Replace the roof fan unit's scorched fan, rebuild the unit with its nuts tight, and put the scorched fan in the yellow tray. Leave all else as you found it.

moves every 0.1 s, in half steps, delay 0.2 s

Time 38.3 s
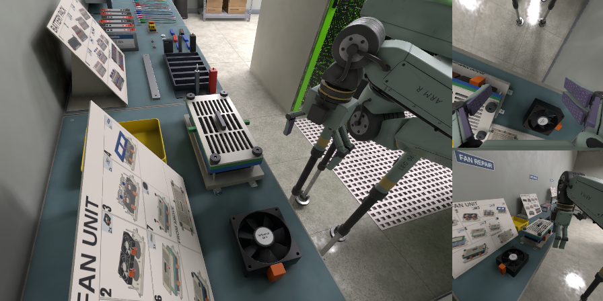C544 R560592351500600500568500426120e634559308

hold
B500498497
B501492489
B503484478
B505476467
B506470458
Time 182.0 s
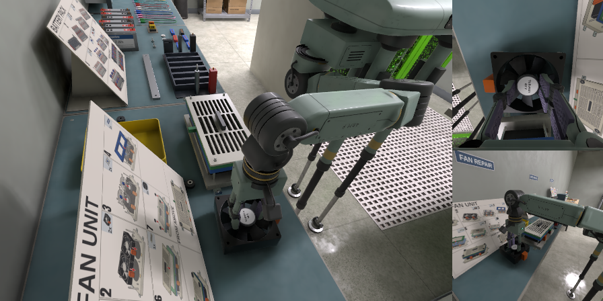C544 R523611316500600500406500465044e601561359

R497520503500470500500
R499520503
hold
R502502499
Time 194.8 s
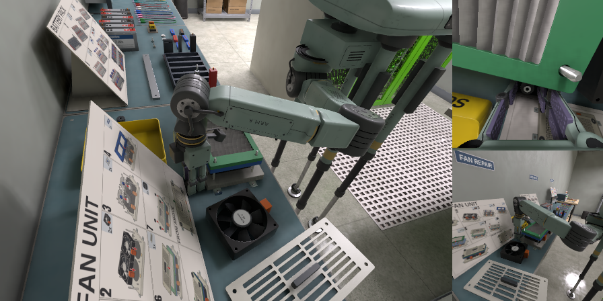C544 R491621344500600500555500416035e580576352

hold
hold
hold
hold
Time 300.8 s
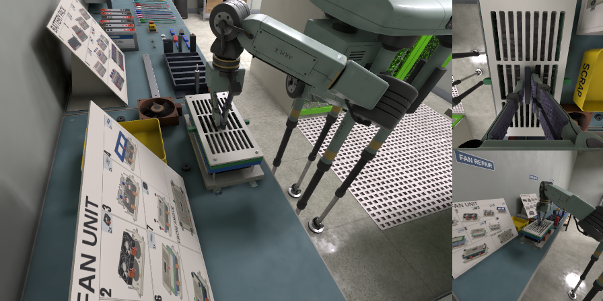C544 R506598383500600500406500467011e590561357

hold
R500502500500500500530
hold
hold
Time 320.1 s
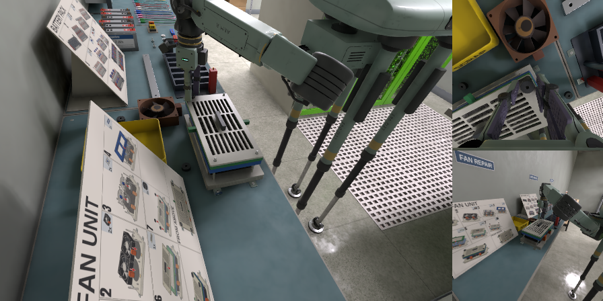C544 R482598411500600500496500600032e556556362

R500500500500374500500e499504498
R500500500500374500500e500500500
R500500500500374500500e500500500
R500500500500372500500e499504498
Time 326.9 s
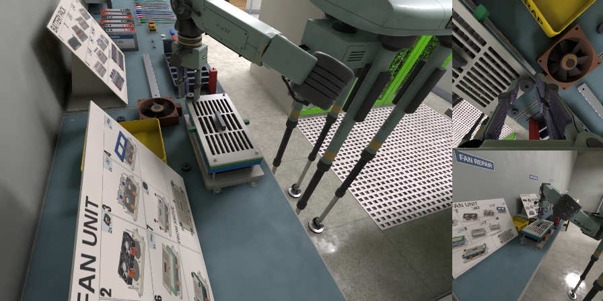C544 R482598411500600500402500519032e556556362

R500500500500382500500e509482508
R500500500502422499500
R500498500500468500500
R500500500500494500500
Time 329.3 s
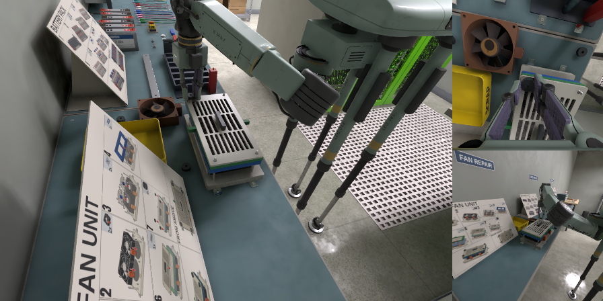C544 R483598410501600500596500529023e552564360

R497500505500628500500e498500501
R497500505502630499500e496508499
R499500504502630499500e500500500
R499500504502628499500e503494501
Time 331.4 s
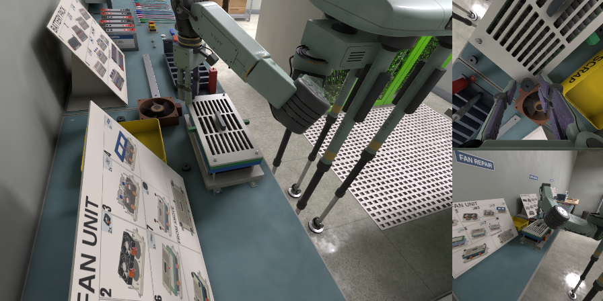C544 R482598411500600500453500412042e549569359

R496466499500462500500
R485460499500430500500e506444519
R471466495502400499500e506434525
R460476494500386500500
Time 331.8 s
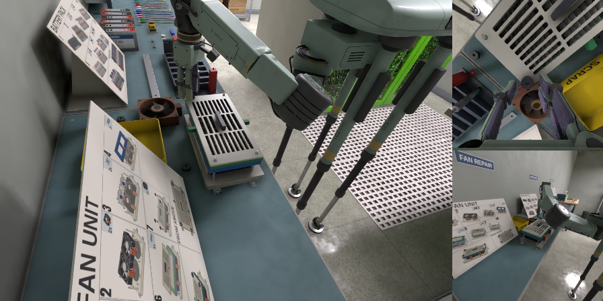C544 R481594411500600500471500404042e549563361

R454484494500384500500
R451490493500384500500e477474525
R451496493501384502500e470492518
R449500494501384502500e463504516
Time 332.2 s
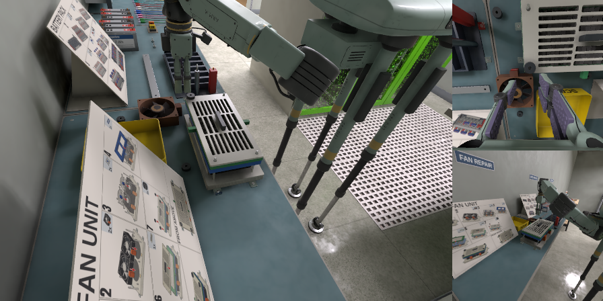C544 R473589410501600500547500412042e547552367

R449500494500384500500e466500518
R451502493500384500500e463504516
R451502493498384501500e469496521
R451504493498382501500e464508518
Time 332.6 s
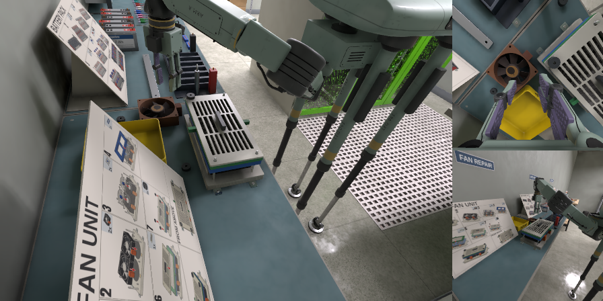C544 R463589408501600501597499475042e540553371

R451504493498384501500e467502521
R451508493499386503500e472494524
R451508493499384503500e467504521
R450510495501386502500e463508523
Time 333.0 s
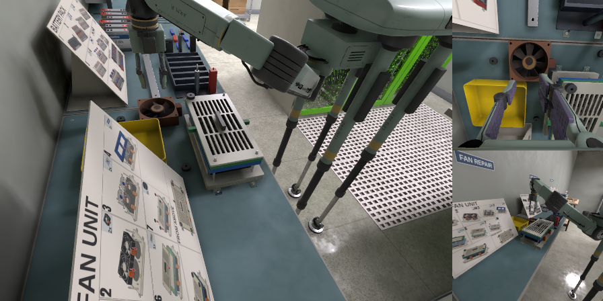C544 R453590407501600500584499554042e533552375

R446518495500394500500e461508528
R425536489500432500500
R408556488
R418576489498496501500
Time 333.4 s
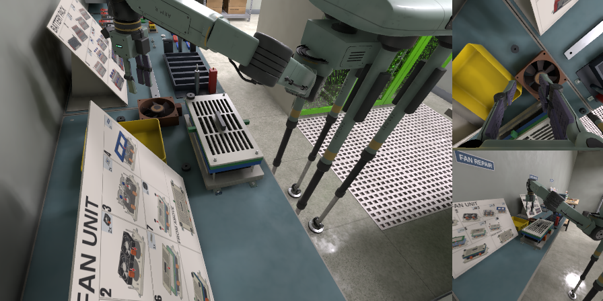C544 R442592405501600500524500597042e523555381

R445584493
R471576495
R489562497
R496544499501502502500
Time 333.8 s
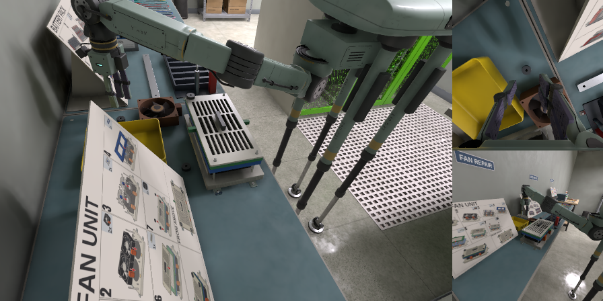C544 R427607403501600500518500598042e514564386

R500526500
R500512500
hold
hold
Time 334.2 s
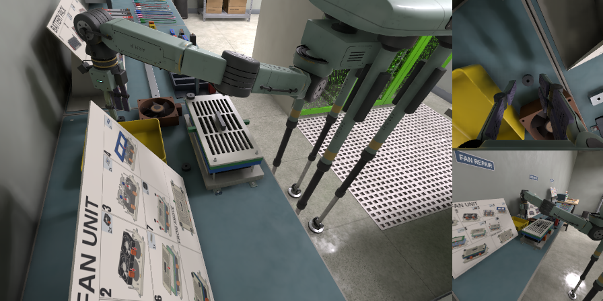C544 R427616403500600500519500598042e514567385

R500500500
R500504500
R500508500
R500512500
R500512500
R501512502
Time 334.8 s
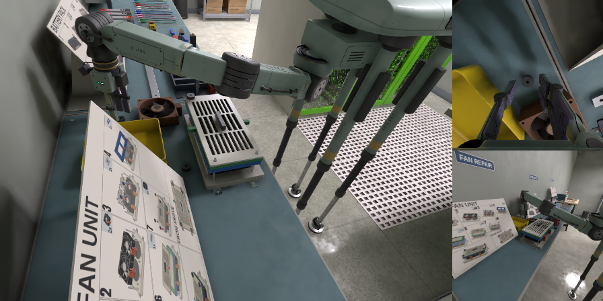C544 R426617403500600500519500598042e514568384

R501510502
R500510500
R500510500
R500512500
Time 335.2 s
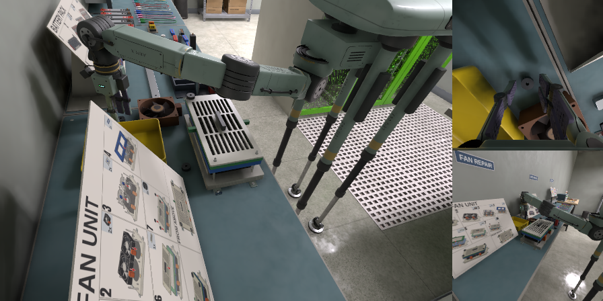C544 R427619404500600500519500598042e514569384

R500510500
R500506500
hold
hold
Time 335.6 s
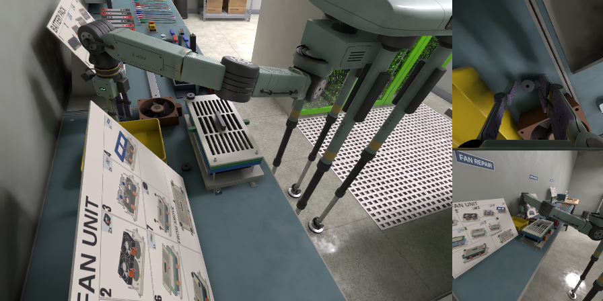C544 R427621403500600500519500598042e514569383

R500500500500500500473
hold
hold
hold
hold
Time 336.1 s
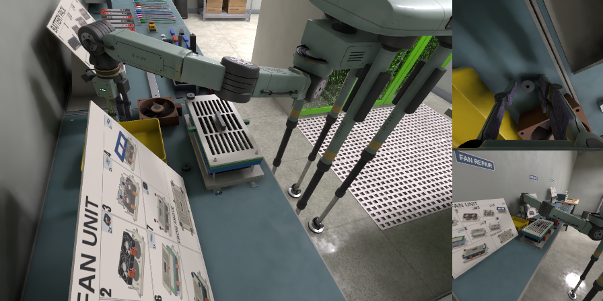C544 R427621403500600500519500598035e514569383

hold
hold
hold
R500494500500498500500
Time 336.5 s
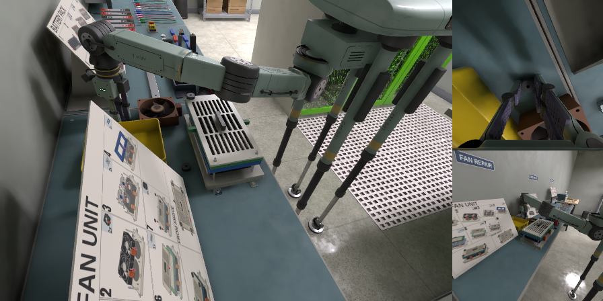C544 R427621403500600500519500598023e514569383

R502470499500484500500
R509438497500464500500
R529410486500440500500
R553398474500422500500
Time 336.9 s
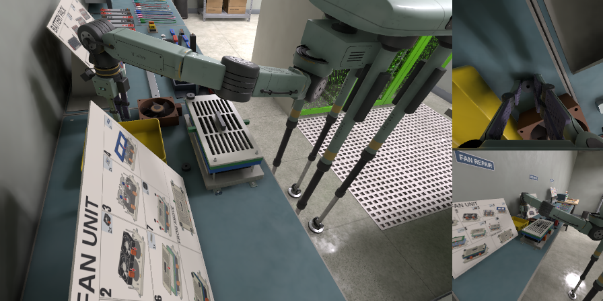C544 R427618403500600500512500599023e515566384

R580404461500410500500
R599420455500406500500e589452450
R610444449501408497500e596474441
R617456445501408497500e604486438
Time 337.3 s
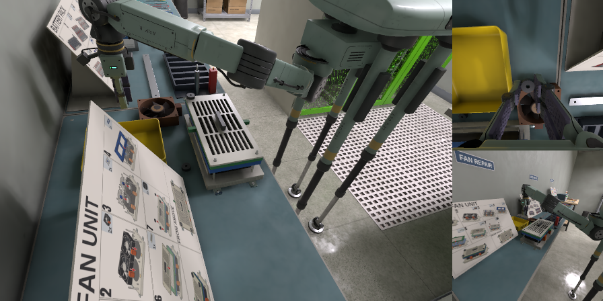C544 R439598398499600500458500591023e528554378

R622466441501408497500e611492442
R622474443501408497500e611498448
R623482440501406497500e619494459
R622488443501410497500e616506464
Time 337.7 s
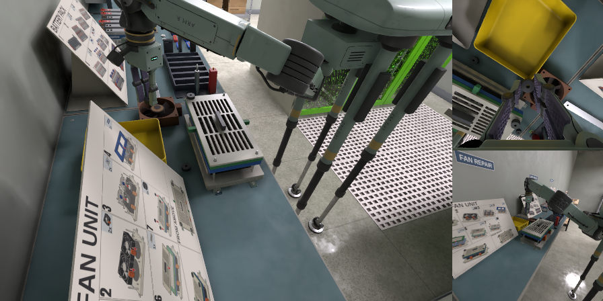C544 R463590387499600500411499547023e551552366

R624492442501410497500e622506474
R625496440501408497500e624514480
R623498440501408497500e617524484
R624500442502406499500e616536487
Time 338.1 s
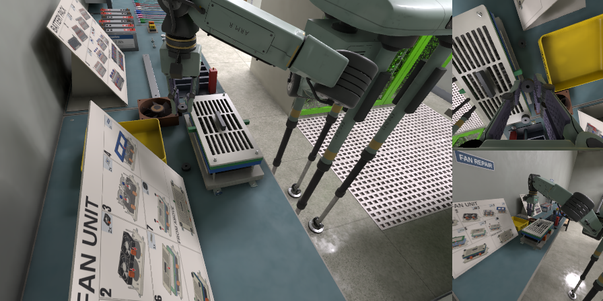C544 R488587375499600499401499484023e576553360

R622502443502410499500e617524503
R622504443501410497500e616520514
R606510450501422497500e599516520
R589518456501432497500
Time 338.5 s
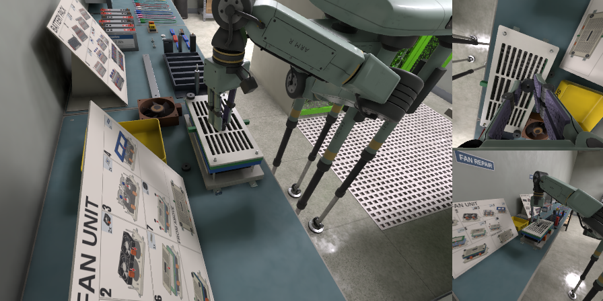C544 R513587363499600500431499428023e600558360

R563528469500446500500e571494529
R540532480500460500500e549490526
R520530491499476498500e525498513
R507524496e509506503
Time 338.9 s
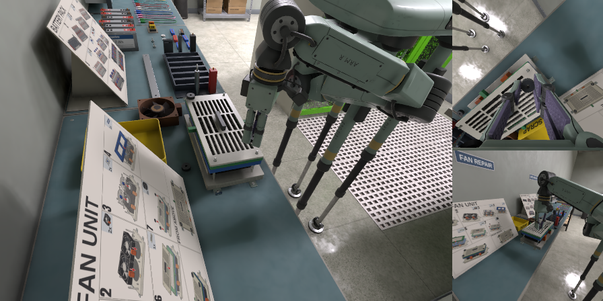C544 R529591356499600500470500405023e615558365

R499512498500498500500
R500504500
hold
hold
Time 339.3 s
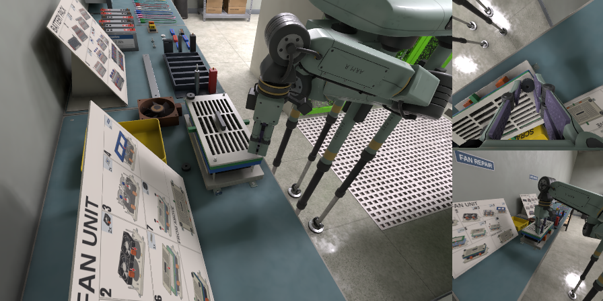C544 R530595355500600500477500403023e617559366

hold
R498502501
R498506501
R500510500
R500512500
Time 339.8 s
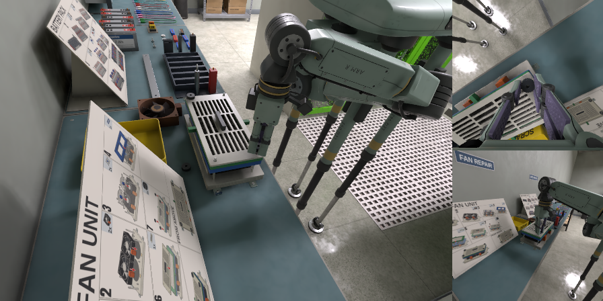C544 R530596355500600500477500403023e617559366

R500510500
hold
hold
hold
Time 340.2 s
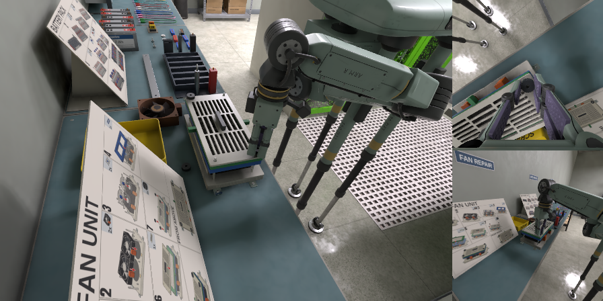C544 R531598355500600500477500403023e617560365

R499498498500548500500e499502498
R497498499500598500500e497514491
R497498499500626500500e494520487
R497500499500630500500e494520487
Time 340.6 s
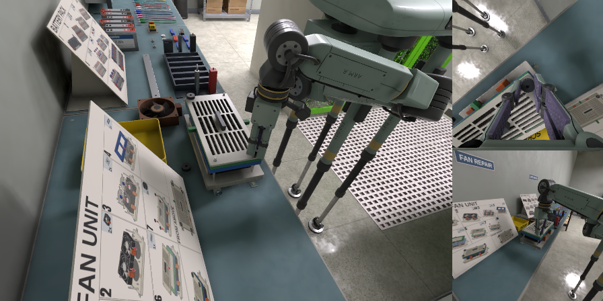C544 R531598355500600500448500414023e617561365

R497500499501630502500e496508495
R497500499501630502500e499504498
R497500499500630500500e497502499
R496500499500626500500e500498500
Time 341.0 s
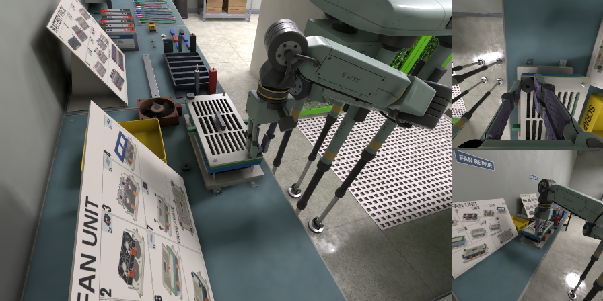C544 R531598355500600500401500488023e616564363

R496500499501626502500e501496502
R496500499501626502500e500500500
R496500499501628502500e500500500
R496500499501630502500e499506496
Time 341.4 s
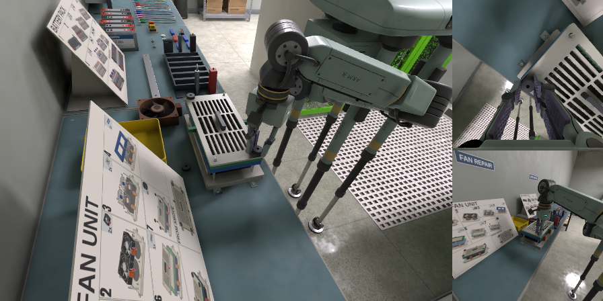C544 R531598355501600500427500569023e616563363

R496500499501628502500e499506496
R496500501501630502500e500500500
R496500501501630502500e501496502
R496500501501626502500e497502499
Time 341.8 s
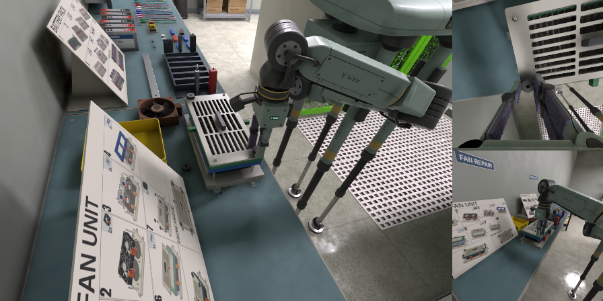C544 R531598355501600500509500600023e616564363

R496500501501626502500e498500501
R496500501500630500500e497506497
R496500501500628500500e497504497
R496500501500628500500e500498500
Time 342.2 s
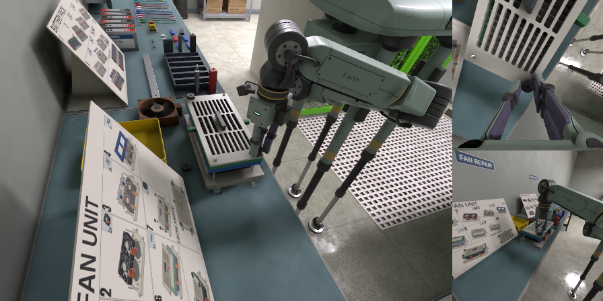C544 R531598355500600499583500556023e616564363

R496500501502628499500e501494502
R498500501502628499500e499502498
R498500501500626500500e498498501
R498500501500630500500e496512493
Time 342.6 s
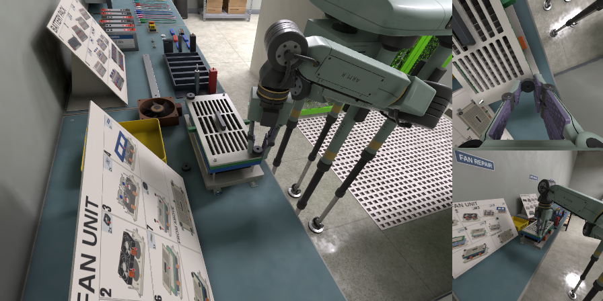C544 R531598355500600500596500471023e616564363

R498500501500626500500e496508495
R498500501500620500500e495516491
R498500501500578500500
hold
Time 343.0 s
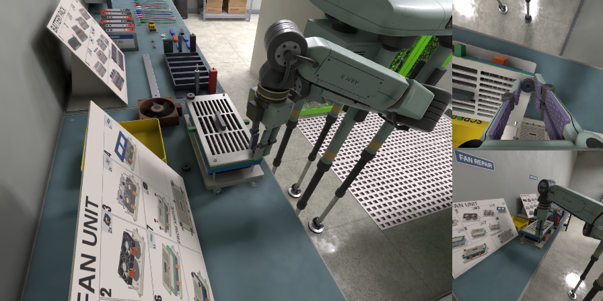C544 R530598355500600500539500408023e616566362

hold
hold
R498500501500450500510
R498500501500400500509e514454525
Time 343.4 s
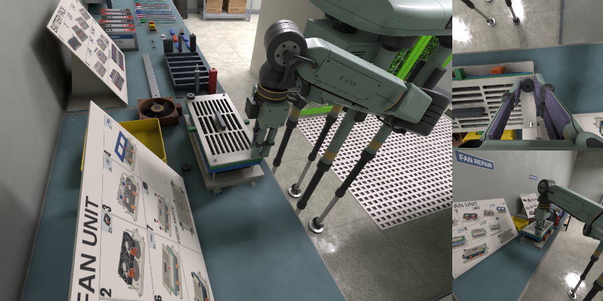C544 R530598355500600500525500403023e615567361

R500500500500374500500e514450529
R502500499498374501500e510472518
R501500497500372500500e503496503
R500500500501372502500e502502499
